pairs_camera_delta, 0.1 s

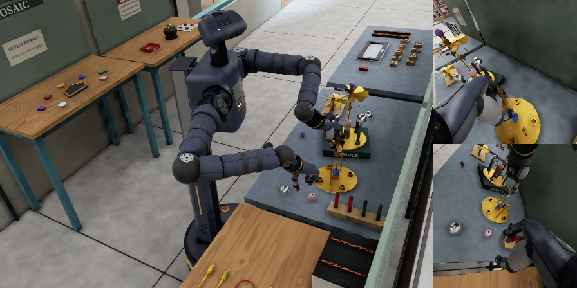R 314 147 1394, 11 81 58, 82 -40 40, 37, tips 15 21 124, 24 73 126, 7 73 125, -10 40 66, -22 39 60. L 478 11 1510, 33 90 29, -78 43 -45, 12, tips 16 -28 125, 16 -64 126, 7 -45 63, -10 -42 56, -22 -42 51. Base. Camera 1103, -11 -81 -58

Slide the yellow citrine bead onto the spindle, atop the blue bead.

R: position x=+0 y=-1 z=+0 grip=+1 thumb thumb_x=+0 thumb_y=+0 thumb_z=+0 index index_x=+0 index_y=+0 index_z=+0 middle middle_x=+0 middle_y=+0 middle_z=+0 ring ring_x=+0 ring_y=+0 ring_z=+0 little little_x=+0 little_y=+0 little_z=+0 | L: position x=+4 y=+37 z=+26 rotation rx=-0.3 ry=+0.2 rz=-0.2 grip=-12 thumb thumb_x=+1 thumb_y=-13 thumb_z=-3 index index_x=+2 index_y=+12 index_z=-3 middle middle_x=+0 middle_y=+0 middle_z=+0 ring ring_x=+0 ring_y=+0 ring_z=+1 little little_x=+0 little_y=+0 little_z=+0 | base forward=+0 left=+0 turn_left=+0.0
